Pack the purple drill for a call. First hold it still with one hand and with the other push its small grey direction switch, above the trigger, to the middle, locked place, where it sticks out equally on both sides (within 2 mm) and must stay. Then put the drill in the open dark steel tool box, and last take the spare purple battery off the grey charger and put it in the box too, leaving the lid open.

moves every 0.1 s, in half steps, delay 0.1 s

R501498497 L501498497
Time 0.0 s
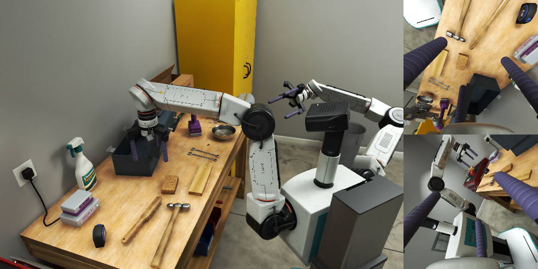C529 R588632555418507443444514581116e722651543 L451645471500600500410500456116e545600451

R501496497 L501496497
R501488497e498488501 L501490497e496490502
R501478497e496478502 L499480498e497480504
R500468496e497468504 L499470498e497470504
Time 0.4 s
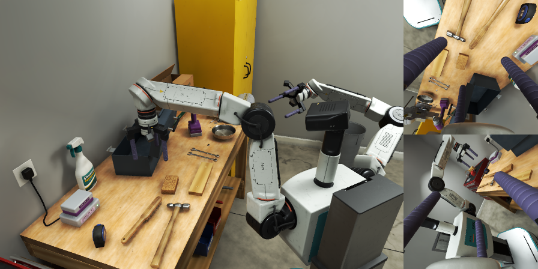C529 R588630555418507442444514581116e722648543 L450642471500600500410500456116e545598451

R499462498e496462502 L501462497e496464502
R499452498e496456502 L501452497e496460500
R501448497e496454500 L501448497e496460500
R500454496e498456501 L501454497e496460502
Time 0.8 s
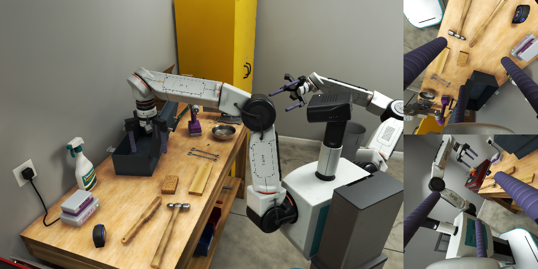C529 R588621555418507443444514581116e722642543 L450634471500600500410500456116e544592451

R501458497e498458501 L501458497e496460502
R501458497e498460501 L501458497e496460502
R501460497e499460503 L501460497e497460504
R501460497e499460503 L501460497e497460504
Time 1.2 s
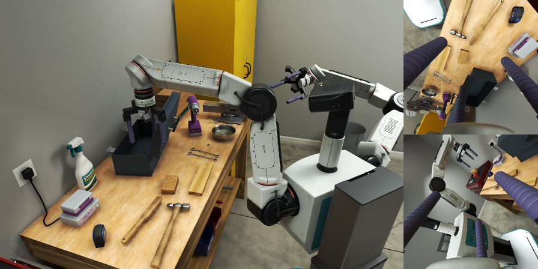C529 R588611555418507443444514581116e722630543 L451623471500600500410500456116e544580450

R501456497e496458502 L499458498e497460504
R501458497e496458502 L499460498e497460504
R500458496e498458501 L501460497e496460502
R500460496e498460501 L501460497e499460503
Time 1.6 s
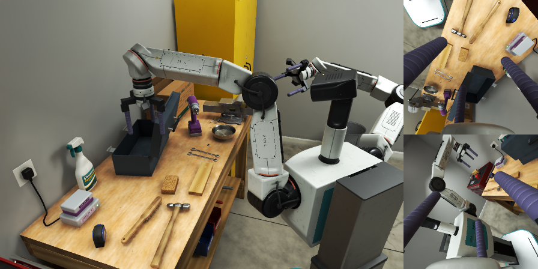C529 R588601555418507443444514581116e722621543 L450614471500600500410500456116e544571450

R501458497e496458502 L500458496e497460504
R501458497e496458502 L501458497e497460504
R501458497e496458502 L501458497e496460502
R501458497e496460502 L501460497e496460502
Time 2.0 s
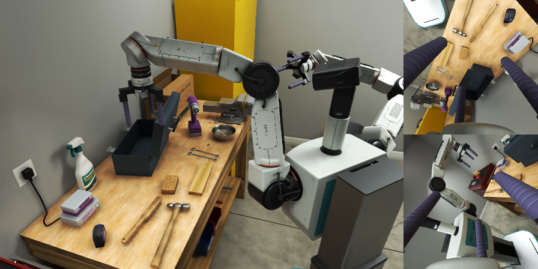C529 R588594555419507442444514581116e722614543 L451606471500600500410500456116e544564450

R501460497e497460504 L501460497e497460504
R501460497e497458504 L501460497e497460504
R501458497e496458502 L501458497e496460502
R500458496e496458502 L501458497e496460502
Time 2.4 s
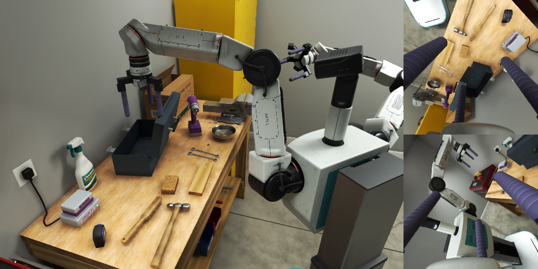C529 R588585555419507442444514581116e722605543 L451597471500600500410500456116e544555450

R500458496e496458502 L500458496e497460504
R501462497e497460504 L500462496e497460504
R501470497e499464503 L501472497e500460504
R499480498e499474503 L501482497e500472504
